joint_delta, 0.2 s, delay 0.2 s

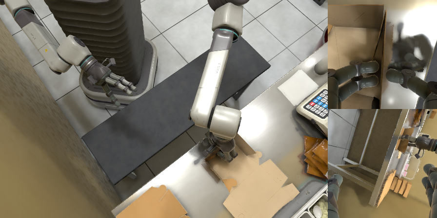R joints 14 7 -48 87 -142 24 135, 449 212 59, 49 78 -39, -6 48 88, 126, tips 0 -75 146, 12 74 147, -12 74 147. L joints 34 51 -40 74 48 -73 60, 580 573 4, 15 15 -98, -66 -72 -21, 9, tips 0 13 128, 12 -13 129, -12 -13 129. Torso joints 323. Camera 750 392 869, -32 -4 -95, -13 99 1

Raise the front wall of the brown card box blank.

R501500499498502498499500t500500500i500500500m500500500 L493538518574518456525531t500516502i500485501m500485501 T501
